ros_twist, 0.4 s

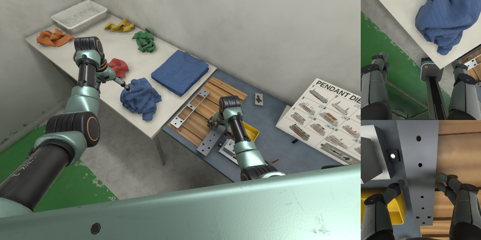R 475 -266 35, -1 -1 -100, 72 70 -1, 68, tips 0 -43 146, 12 42 147, -12 42 147. L 657 237 218, 0 0 -100, 0 -100 0, 126, tips 0 75 145, 12 -74 147, -12 -74 147. Base. Camera 121 -9 807, 50 -7 -87, -14 -99 0

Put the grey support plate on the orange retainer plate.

right_twist: {linear: {x: -0.002, y: -0.003, z: -0.017}, angular: {x: 0.24, y: -0.23, z: 0.00}}
right_gripper: {position: 0.068}
right_thumb: {thumb_x: 0.000, thumb_y: 0.000, thumb_z: 0.000}
right_index: {index_x: 0.000, index_y: 0.000, index_z: 0.000}
right_middle: {middle_x: 0.000, middle_y: 0.000, middle_z: 0.000}
left_twist: {linear: {x: 0.000, y: 0.000, z: 0.000}, angular: {x: 0.00, y: 0.00, z: 0.00}}
left_gripper: {position: 0.126}
left_thumb: {thumb_x: 0.000, thumb_y: 0.000, thumb_z: 0.000}
left_index: {index_x: 0.000, index_y: 0.000, index_z: 0.000}
left_middle: {middle_x: 0.000, middle_y: 0.000, middle_z: 0.000}
cmd_vel: {linear: {x: 0.000, y: 0.000}, angular: {z: 0.000}}
